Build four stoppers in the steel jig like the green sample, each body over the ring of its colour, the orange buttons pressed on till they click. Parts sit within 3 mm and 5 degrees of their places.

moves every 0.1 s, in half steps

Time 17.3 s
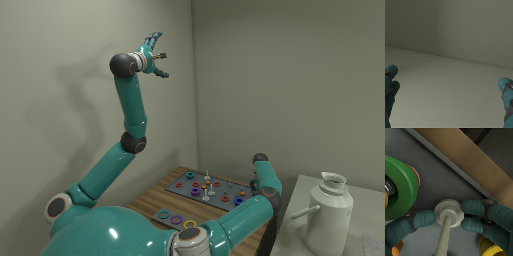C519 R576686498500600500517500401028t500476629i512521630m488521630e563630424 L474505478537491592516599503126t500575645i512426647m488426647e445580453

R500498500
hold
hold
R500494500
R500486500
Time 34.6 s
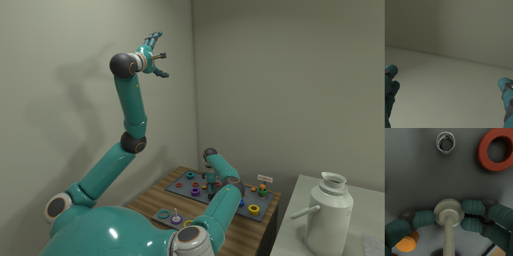C519 R519687520499600500500500400029t500476629i512522630m488521630e536632447 L474505478537491592516599503126t500575645i512426647m488426647e445580453

R500492498
R496476488500502500500
R489462474500504500500
R476462445500506500500
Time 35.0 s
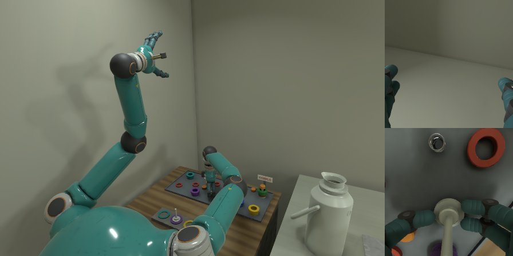C519 R518682518500600500498500400029t500476630i512522630m488521631e539630446 L474505478537491592516599503126t500575645i512426647m488426647e445580453

R462470417500508500500
R459478403500508500500
R457482399498508500500
R455484397498508502500e543484461
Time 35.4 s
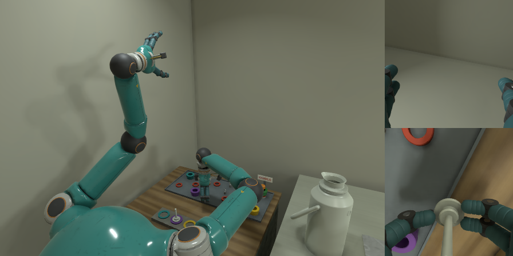C519 R509677498500600501493501400029t500476630i512522630m488521631e551628437 L474505478537491592516599503126t500575645i512426647m488426647e445580453

R455484397498508502500e535486467
R455486397498506502500e529490471
R455490397498506502500e521492477
R457490403498508500500
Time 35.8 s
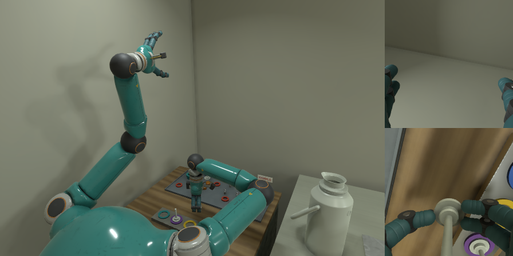C519 R500674477500600501488501401029t500476630i512522630m488521631e558625430 L474505478537491592516599503126t500575645i512426647m488426647e445580453

R459496407498508500500
R468502427498506502500
R477506449498506502500
R489504474t500504499m500497499
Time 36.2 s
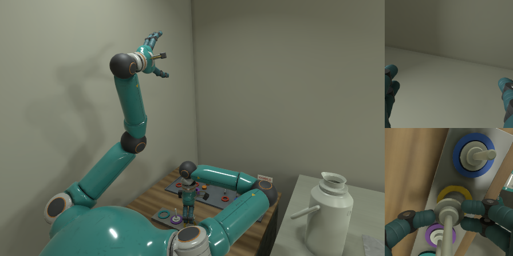C519 R492674461500600501482501402029t500476630i512522630m488521631e559624428 L474505478537491592516599503126t500575645i512426647m488426647e445580453

hold
hold
hold
R498524502498500500500
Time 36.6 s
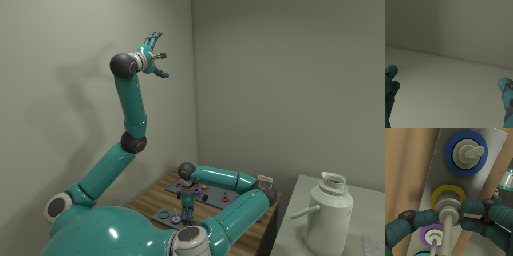C519 R492674460500600501482501402028t500476630i512522630m488521631e559624428 L474505478537491592516599503126t500575645i512426647m488426647e445580453

R496544502
R496542502
R498526500
R500512500
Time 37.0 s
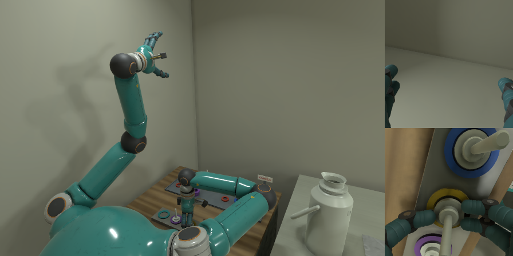C519 R491682460500600500482500402027t500476630i512522630m488520630e559629429 L474505478537491592516599503126t500575645i512426647m488426647e445580453

hold
hold
hold
R500502500t500501500i500498500m500499500
Rt500499500i500500501m500500501
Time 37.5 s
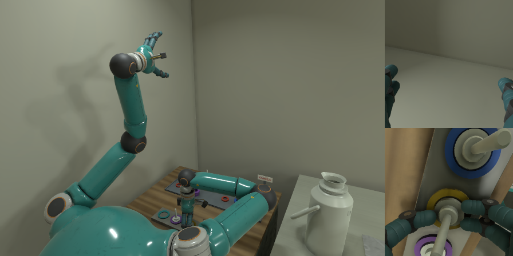C519 R491682460500600500482500402027t500477629i512522630m488520630e559629429 L474505478537491592516599503126t500575645i512426647m488426647e445580453

R500500500t500498500i500502500m500502500
R500496500t500497500i500503500m500503500
R500478500t500496500i500505500m500505500
R502454502t500497500i500503500m500505500
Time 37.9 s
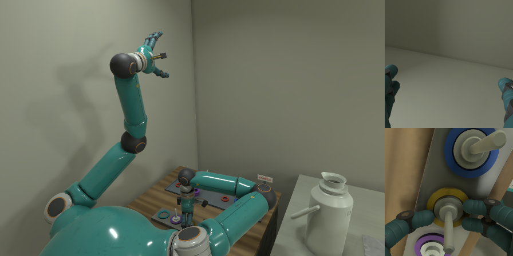C519 R491680460500600500482500402033t500474629i512524630m488523631e559628429 L474505479537491592516599503126t500575645i512426647m488426647e445580453

R508430508500506500500t500494500i500506500m500508500e502454494
R516418516500512500500i500505500
R533424535500518500500
R548442555498522500500
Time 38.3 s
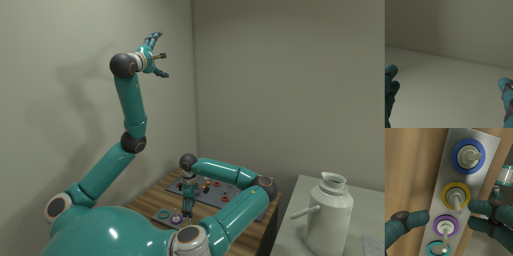C519 R495665464499600500474500403045t500468629i512530631m488530631e559619427 L473505478537491592516599503126t500575645i512426647m488426647e445580453

R560468568498522500500
R564488572500522498500
R566504574500522498500
R566514574502522498500
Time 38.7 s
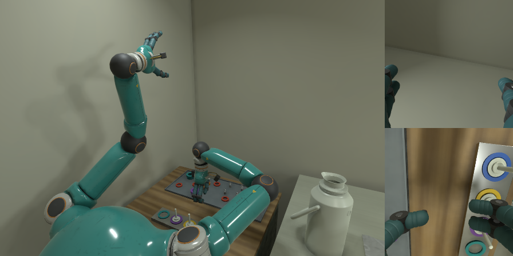C519 R509660479499600499458499409046t500468629i512531631m488531631e559618427 L474505478537491592516599503126t500575645i512426647m488426647e445580453

R566524572502522498500
R564528572502522500500
R562534572502522500500
R560536568502522498500
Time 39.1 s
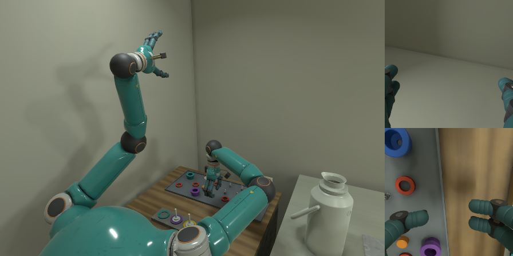C519 R523666494499600499444499417046t500468629i512531631m488531631e558622430 L474505478537491592516599503126t500575645i512426647m488426647e445580453

R558540566500522498500
R552540560500520498500
R539536545502518498500
R527530531502516500500
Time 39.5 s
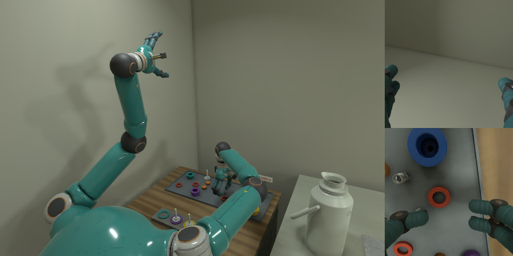C519 R533674505500600499433499426046t500468629i512531631m488531631e553626435 L474505478537491592516599503126t500575645i512426647m488426647e445580453

R514518514502510500500
hold
hold
hold
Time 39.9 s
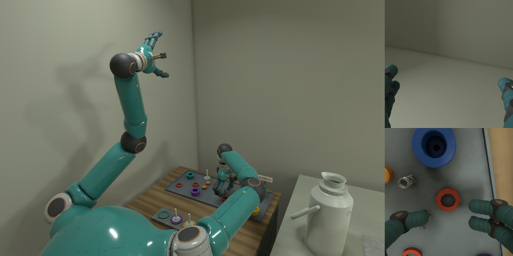C519 R536677508500600499429499430046t500468629i512531631m488531631e552627436 L474505478537491592516599503126t500575645i512426647m488426647e445580453

hold
R502520502
R502540502
R500546500
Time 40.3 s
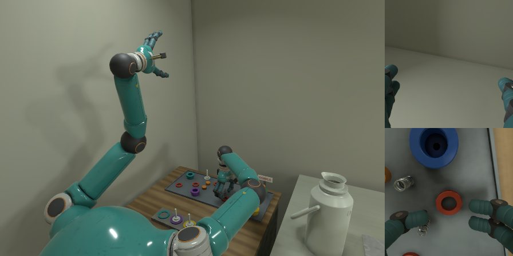C519 R536681508500600500429499430046t500468629i512531631m488531631e552629436 L474505478537491592516599503126t500575645i512426647m488426647e445580453

R500536500502500500500t500503500i500496500m500496500
R500524500i500495500m500495500
R500516500t500506500i500495500m500495500
R500508500t500505500i500495500m500495500
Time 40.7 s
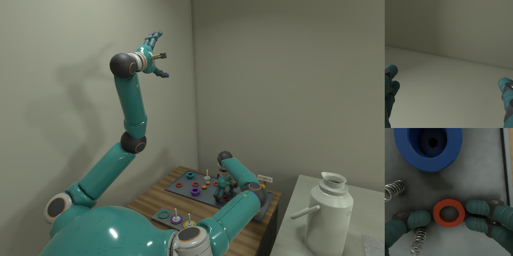C519 R536687508500600500429500430039t500471629i512527630m488527631e553632435 L474505478537491592516599503126t500575645i512426647m488426647e445580453

Rt500504500i500495500m500495500
Rt500503500i500495500m500495500
R500502500t500498500i500501500m500495500
Rt500500499i500499500m500499500
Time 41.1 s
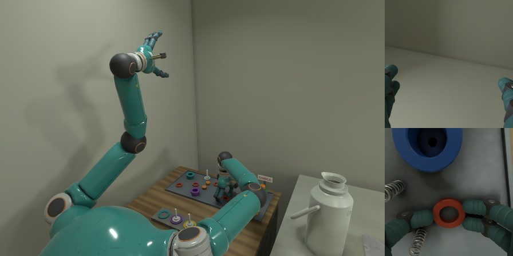C519 R536687508500600501429500430033t500473630i512523631m488523631e553632435 L474505478537491592516599503126t500575645i512426647m488426647e445580453

Rt500502498i500498499m500499499
Rt500504498i500497499
Rt500504499i500496499m500498499
Rt500503500i500497500m500498500
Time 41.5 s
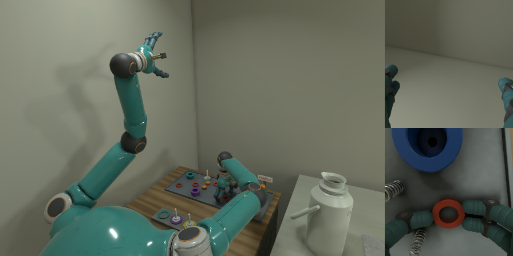C519 R536687508500600500429500430032t500473629i512523630m488523630e553632435 L474505478537491592516599503126t500575645i512426647m488426647e445580453

hold
R500500500
R500496500t500504499m500497499
R500490498i500497499
R494474490500494500500
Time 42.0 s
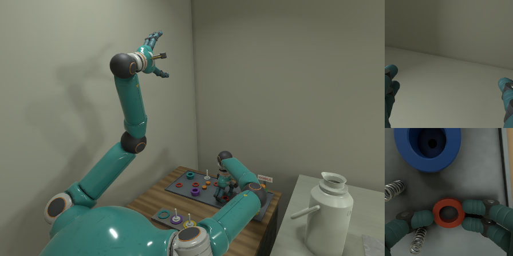C519 R536686508500600500429500429031t500474629i512523631m488522630e553631435 L474505478537491592516599503126t500575645i512426647m488426647e445580453

R487458476500488500500t500504499i500496499m500496499e517472482
R476454447500486500500
R464458423500484500500
R457462409498482500500
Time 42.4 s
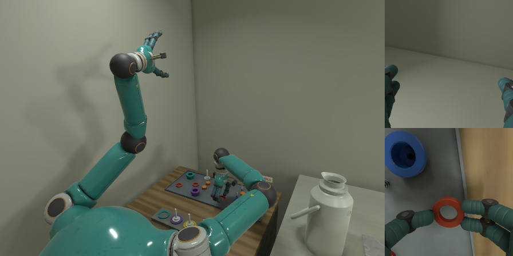C519 R530676496500600501438501422030t500474630i512522631m488521630e559626428 L474505478537491592516599503126t500575645i512426647m488426647e445580453

R453464403498482500500t500505498i500496499
R453466401498482500500
R453468403498482502500
R453470403498482502500
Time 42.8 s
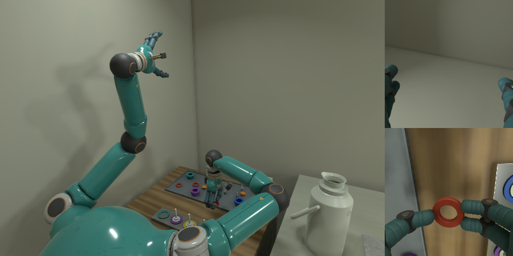C519 R521670477500600501447501415030t500474630i512521631m488521630e566622418 L474505478537491592516599503126t500575645i512426647m488426647e445580453

R453472403498482500500
R455476407498482500500e515476472
R457480411498482502500
R464490429498484502500
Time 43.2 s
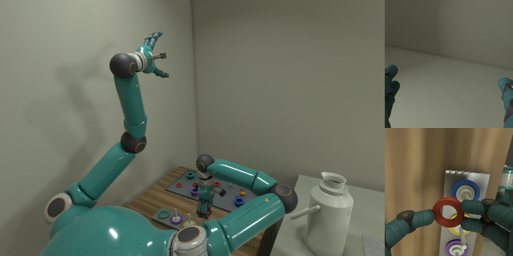C519 R510664455501600501461501408030t500474630i512521631m488521630e569618412 L474505478537491592516599503126t500575645i512426647m488426647e445580453

R474498449498486502500
R487500474
hold
hold
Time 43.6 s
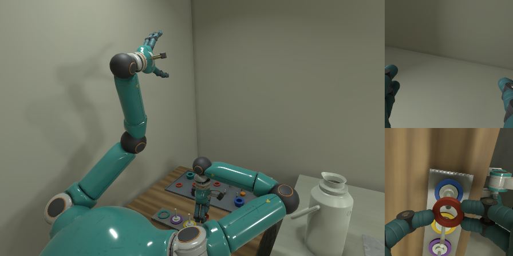C519 R507664450500600500465500406030t500474630i512521631m488521630e570617410 L474505478537491592516599503126t500575645i512426647m488426647e445580453

hold
hold
R498508500500498500500t500506497m500497499
R498518500i500495498
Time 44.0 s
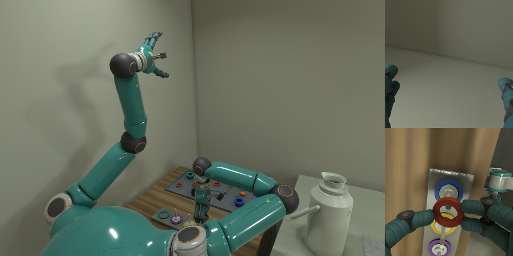C519 R507666450500600500466500406030t500474630i512522631m488521630e570618411 L474505478537491592516599503126t500575645i512426647m488426647e445580453

R500530500
R500538500t500507497m500496499
R500548500
R500552500
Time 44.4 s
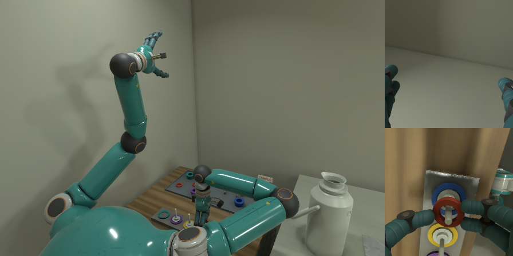C519 R507675450500600500466500406029t500475630i512521630m488521630e570622411 L474505478537491592516599503126t500575645i512426647m488426647e445580453

R500546500
R500532498t500505498i500496499m500497499
R498516498t500502500i500499500m500499500
Rt500499500i500501500m500501500
